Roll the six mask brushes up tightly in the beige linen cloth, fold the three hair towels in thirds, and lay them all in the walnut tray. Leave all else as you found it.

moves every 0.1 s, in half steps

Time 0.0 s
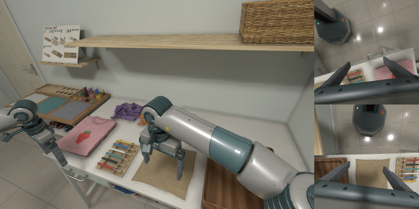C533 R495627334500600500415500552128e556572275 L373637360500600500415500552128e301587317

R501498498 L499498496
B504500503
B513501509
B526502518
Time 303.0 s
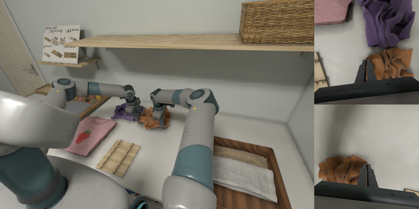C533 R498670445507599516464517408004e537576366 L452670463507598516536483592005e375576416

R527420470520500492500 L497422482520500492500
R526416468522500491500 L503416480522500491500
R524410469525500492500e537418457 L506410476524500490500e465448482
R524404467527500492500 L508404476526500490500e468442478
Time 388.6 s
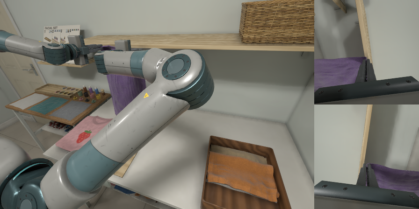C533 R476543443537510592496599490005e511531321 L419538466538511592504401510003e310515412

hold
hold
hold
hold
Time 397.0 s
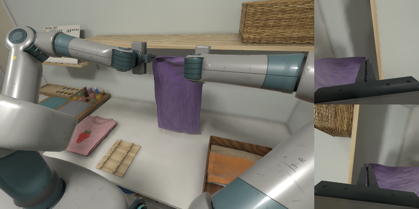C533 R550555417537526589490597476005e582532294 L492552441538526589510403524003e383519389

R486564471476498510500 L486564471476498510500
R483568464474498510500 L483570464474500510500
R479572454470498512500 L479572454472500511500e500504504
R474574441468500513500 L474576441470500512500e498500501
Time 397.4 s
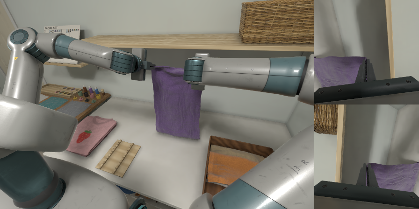C533 R548566412535539585485592463005e583532293 L490563436535539585515408536003e383520390

R470576430467500513500 L469578428467498513500
R467578418465500514500e500494483 L465580419465498514500
R463582414463500515500e501496482 L462582412463498515500
R463584409461500516500e500496485 L461584408461500516500
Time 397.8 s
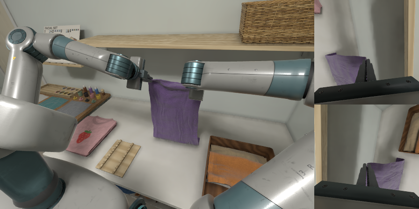C533 R544579400531557576478582447005e583532290 L485577423531557576521418553003e383519389

R461586408461500516500e503500490 L460586406461500516500
R461584408461500516500e504502494 L458588407461500516500
R462584410461500516500e504506500 L462588410461500516500
R464584415461500516500e505510507 L463586414461500516500
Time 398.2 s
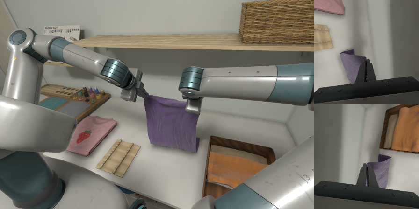C533 R538594385525574562472567431005e584532288 L479591408526574562528433569003e382521390

R467584423463500515500e506512510 L466586421463500515500
R469582428465500514500e506516515 L468584425465500514500
R470582430465500514500e507518519 L469584428465500514500
R471580432467500513500e508520520 L471582432467500513500
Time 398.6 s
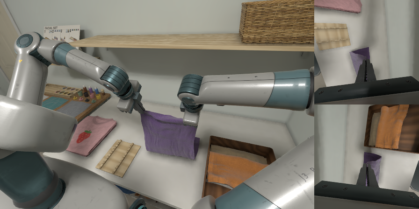C533 R533608373519587546467549419005e585534290 L473605396519587546533451581003e384525394

R472578436467500513500e508522525 L471580434467500513500
R474576440468500513500e508524525 L473578438468500513500
R474576441468500513500e509526527 L474576440468500513500
R475572443470500512500 L475574443470500512500
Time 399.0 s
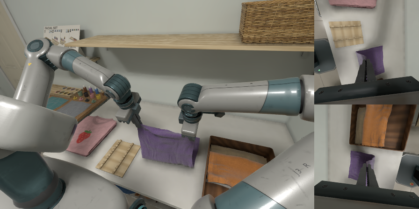C533 R529621363512595529464532412005e586537293 L469619386512595529536468588003e387531398

R477570447472500511500 L478570444472500511500
R478566451474500510500 L479566448474500510500
R481562452474500510500 L478564451476500510500
R482558455476500510500 L479560454478500509500
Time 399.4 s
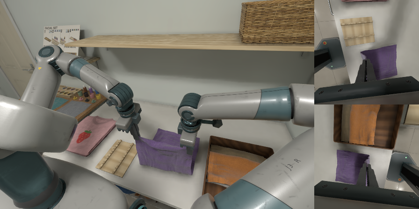C533 R525632355506599514463516409005e588542298 L466630377506599515537484592003e389538403

R481554458478500509500 L481556458478500509500e516542524
R483550464480500508500 L482552462480500508500
R485544467483500507500 L485544467481500507500
R489530478487500505500 L488530477
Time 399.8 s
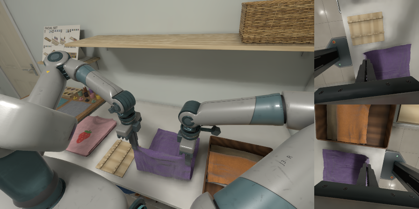C533 R523641349501600503462503407005e589547302 L463639371501600503537497593003e392544407

R493514488
hold
hold
hold
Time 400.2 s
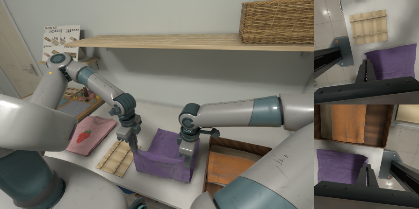C533 R522643347500600500462500407005e589548303 L463641369500600500537500593003e392546408

hold
hold
hold
R499498498 L500500500
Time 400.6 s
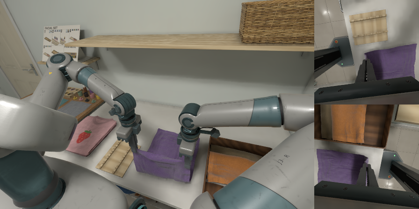C533 R522643347500600500462500407005e589548303 L463641369500600500537500593003e392546408

hold
hold
hold
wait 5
R501502508494500502500e497502508 L502502510493500503500
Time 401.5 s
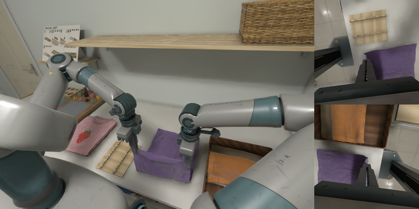C533 R523643347500600500462500407005e589548303 L463642370500600500537499593003e393546408

R505506517487500505500e497510519 L506504521485500506500
R509512527480500508500e498516527 L512508536480500508500
R511514532476500510500 L515512543476500510500
R512518534472500511500 L517516547474500510500
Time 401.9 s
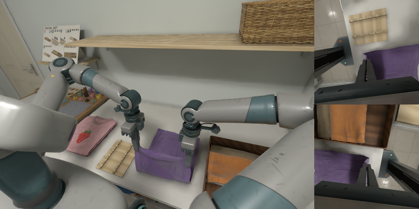C533 R524645351496599491462490408005e588550306 L465643374496600491537510592003e391552410

R514520535470500512500 L519518546470500512500
R513522538468500513500 L519520548468500513500
R514524540468500513500 L520524550468500513500
R515528542467500513500 L519528553467500513500e535568516
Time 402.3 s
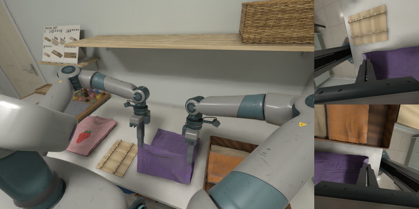C533 R526648356490596475464474411005e587557315 L468646382490596476536526589003e394563414

R515532542467500513500 L518532551467500513500
R516534541465500514500 L518536549465500514500
R516538539465500514500e465560579 L519542546465500514500
R515540537465500514500 L518546545467500513500
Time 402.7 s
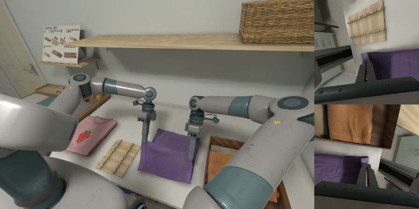C533 R529654364481587455467451419005e583566326 L472652391482587455533549581003e401575416

R512542536467500513500 L515546543467500513500
R511540532470500512500 L514546540470500512500
R509538529472500511500 L512544534472500511500
R508534525476498510500 L512542530476500510500
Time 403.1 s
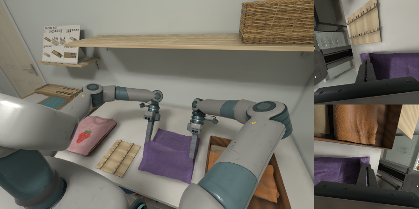C533 R532661370475576440471435430005e577577337 L475660398476576439528565570003e411588415

R507532523478498509500 L509538527478500509500
R506530521480500508500 L509534522480500508500
R507528517481500507500 L507532519481500507500
R505524513485500506500 L506528515485500506500
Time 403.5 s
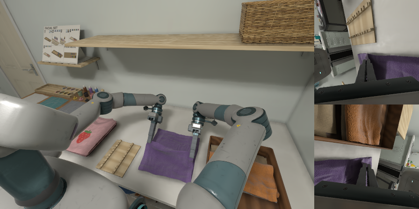C533 R533667374471566431475425439005e571587345 L477666403473566430525575561003e421599413

R502520510489500504500 L503524512490500506500
R500512504492500501500 L500514506
hold
hold
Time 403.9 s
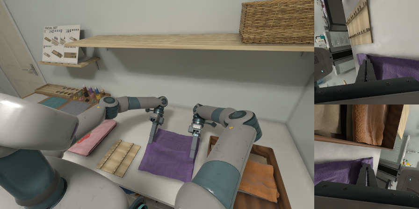C533 R534670376470562427477421443005e568592348 L477669405471562427523578558003e427604410

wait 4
L497498497
hold
hold
R499488496502500499500e496488501 L496490495502500499500e502488499
R498478494506500498500 L494482491506500498500
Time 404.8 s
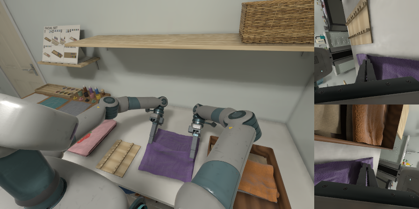C533 R534670376471562427477422443005e568591348 L477669405471562427523578558003e427604410

R496466491511500496500 L493470488511500496500
R495460487515500494500 L491464484514500492500
R491456484519500493500 L492460480518500491500
R489456478520500492500 L490458476520500490500
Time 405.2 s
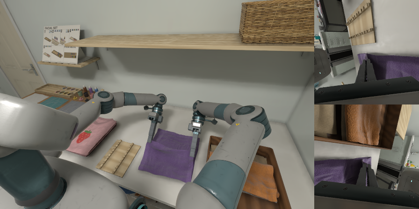C533 R533664374473568432474427437005e572583344 L476665403473568432526573563003e420596413

R488456475524500490500 L486456471524500490500
R487456468526500490500e537436446 L484456465526500490500
R484458465530500490500e535432443 L482456462530500488500
R484462461532500487500 L481456458532500487500
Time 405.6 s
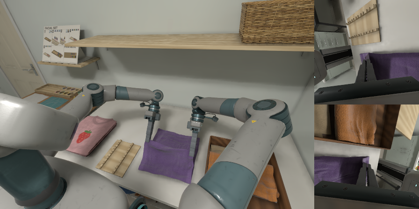C533 R532657370477579443470438427005e578572335 L474658398477579443529561573003e409584416

R481466458533500487500 L479456454533500485500e440420500
R479470453535500486500 L480456450535500484500
R476472445538500487500 L478458444536500483500
R474474440540500486500 L475460439537500485500
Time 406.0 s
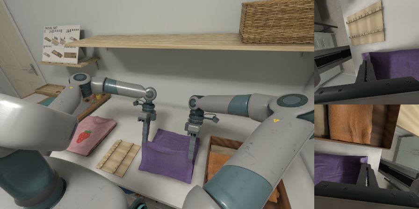C533 R529652362484590460466457416005e584562323 L471651390484590461534543584003e399570415

R471478434540500486500e525448423 L471462434539500484500
R471480434539500484500 L471466432539500484500
R471484434537500485500 L471470434538500482500
R472486436535500486500 L473472438535500484500e486420471
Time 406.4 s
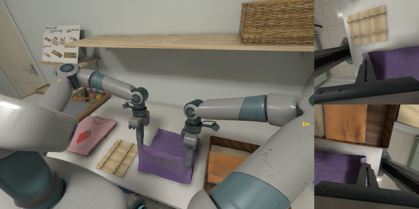C533 R524649352493598481463480409005e588553311 L467646379493598482537519591003e393557412

R474490440533500487500 L475476443531500485500e497428471
R478494446528500489500 L478480451528500489500e504436473
R483496464519500493500 L484488465519500493500
L491492482
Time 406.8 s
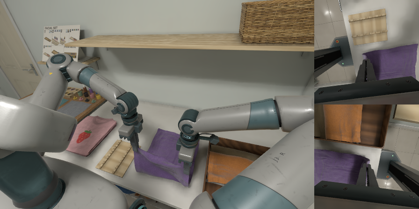C533 R521648343500600498463498407005e588548304 L463642371500600499538501593003e392546407

R496498495
L497498499
R499498498502500499500
hold
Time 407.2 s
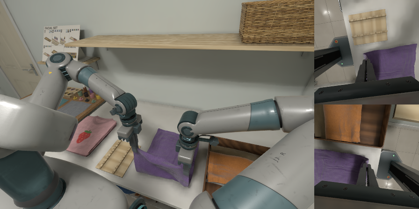C533 R520648343500600499463499407005e588548304 L463642370500600500537500593003e392545407

hold
R497498499
hold
hold
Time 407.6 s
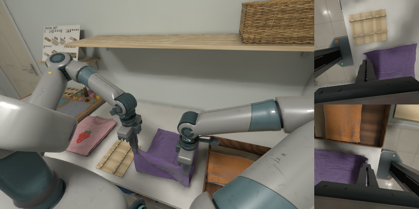C533 R520648342500600500463500407005e588548304 L463642370500600500537500593003e392545407

hold
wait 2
R494502491496500501500 L496502491498500501500
R491506484491500504500 L493506483494500502500
R489514472483500507500 L489510472489500504500
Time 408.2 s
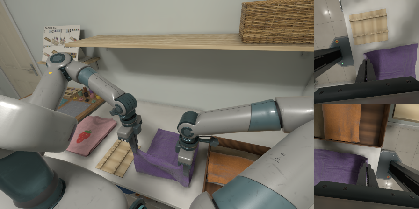C533 R520649341499600498462498407005e588548304 L463642369500600499537501593003e393546407

R486518465478500509500 L484512465485500506500
R484522459474500510500 L482514460483500507500
R481520458474500510500 L482514460483500507500
R482518462476500510500e499520520 L483512464485500506500
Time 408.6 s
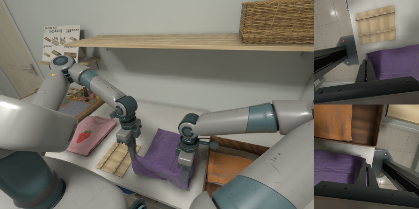C533 R518652336494599485463484409005e589552306 L461645364496599490537511592003e393549409

R485514469481500507500 L486510471487500505500
R490508480487500505500 L490506480491500504500
hold
hold
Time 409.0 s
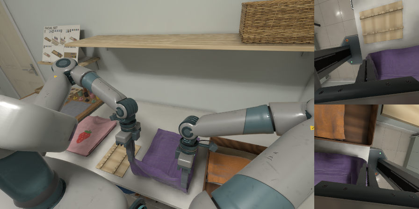C533 R516654332490597476464474410005e589554308 L459646360494599484537517591003e394552410

hold
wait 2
R504494509 L501494508
R509490522 L506492519498500501500
R515486533498500501500 L508490531496500501500
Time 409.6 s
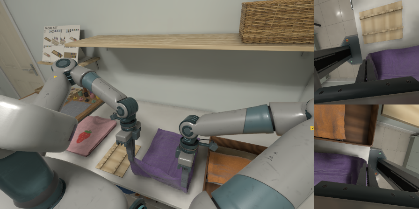C533 R517653333490597476464474410005e589554308 L460646361494599484537517591003e393552410

R518486540 L510490537494500502500e489510504
R520488544496500501500 L513492544493500503500
R521490547496500501500 L514494546491500504500
R523492551494500502500 L516496552489500504500
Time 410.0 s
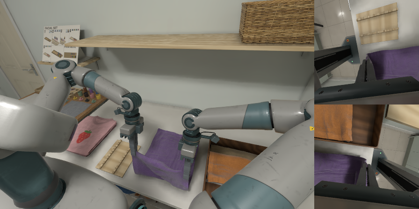C533 R520652340489596474464472411005e589555309 L462645368492598480536522591003e392554411

R522494554493500503500e490508528 L517498553487500505500
R522500556488500503500 L519502559485500506500
R523506558484500504500 L522508560480500508500
R523514558479500506500 L524518564474500510500
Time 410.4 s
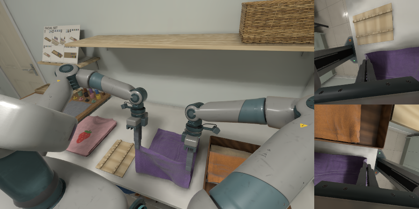C533 R524652349487594469465466413005e588557314 L465645377489595471536531588003e392560413

R524520559474500510500 L524526564470500512500e536568516
R522526556470500512500 L524534564468500513500e548572513
R522528554470500512500 L522538560468500513500e556574510
R520530550470500512500 L521542556468500513500e563578507
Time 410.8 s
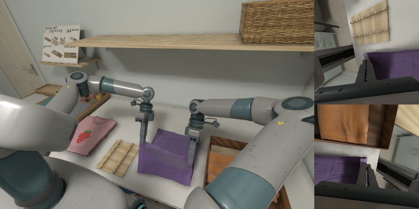C533 R528655359481587454467451419005e584565324 L470650388482587455533549581003e399572416

R519532548470500512500 L519544553470500512500
R516536545472500511500 L518548549472500511500
R515538542472500511500 L516552545472500511500
R515538537475498508500 L515552542476500510500
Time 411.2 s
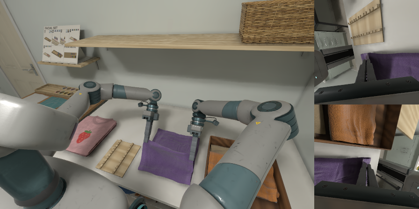C533 R531661367475577441471436429005e579575335 L473658397476577440529564571003e409585416

R513538533477498507500e450562563 L514550535478500509500
R512534530481498507500 L510546530482500509500
R509530527483500507500 L509542527486502508500
R507528523487500505500 L507538523487502505500
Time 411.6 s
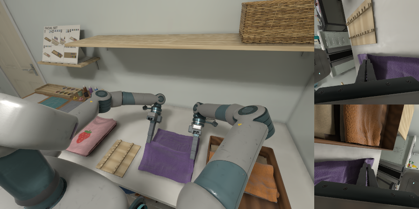C533 R534667373472568432475426437005e572585344 L476666403473568431525574563003e419597413

R506526519489500504500 L507534519489502504500
R506522515491500504500 L504530516491500504500
R504518511493500503500 L503524512493500503500
R502512506494500500500 L500516506
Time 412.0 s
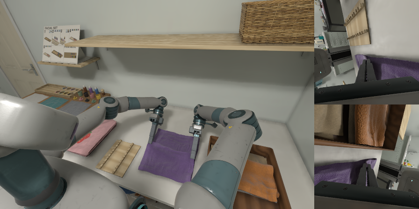C533 R535672376470563428477422442005e567592349 L477671406471563428523578558003e428605410

R499506503
hold
hold
hold
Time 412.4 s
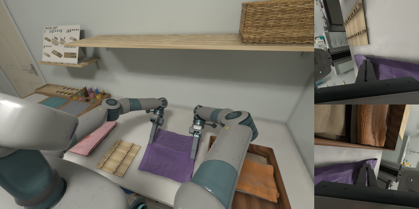C533 R535673377471562427477421443005e566593350 L477673407471562427523578557003e429606409

R501500502500500500510 L498508501507500497500
R502502506500500500520 L500516504513500495510
R502502506 L500516504513500495506e495488504
R500498504500500500511 L499510503509500496507
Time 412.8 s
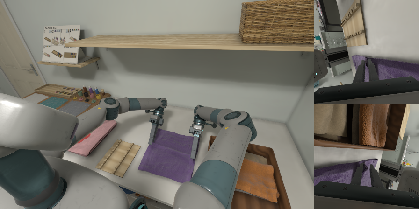C533 R536673378470562427477421443025e565594350 L477675408472566430525575561008e427605410

R500496504 L499504498506500498500
R502494506 L500502500
R506496515506500498500 L501500508507500497500
R509496527509500496500 L504498516509500496500
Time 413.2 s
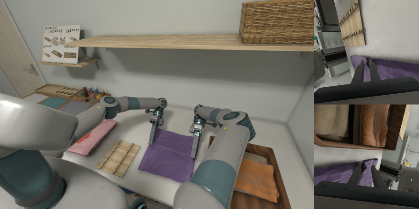C533 R536673379470562427477421443036e564594351 L478676408473568432526573563018e427603410

R512498536513500495500 L507496523513500495500
R514498540515500494500e478498520 L510496524513500495500
R516500539515500494500e475496519 L510496526513500495500
R516500541515500494500 L508498525513500495500
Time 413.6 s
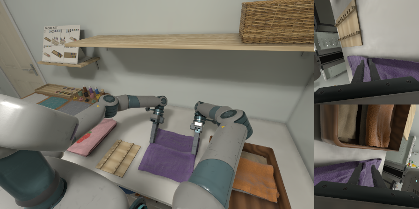C533 R539673386472568432474427437036e562593352 L479676412475574437528568568018e427601410

R516498541515500494500 L508496525513500495500
R514498540515498494500 L509498527513500495500
R514494540517500493500 L510494530515500494500
R514490540520500492500 L513490533519500493504
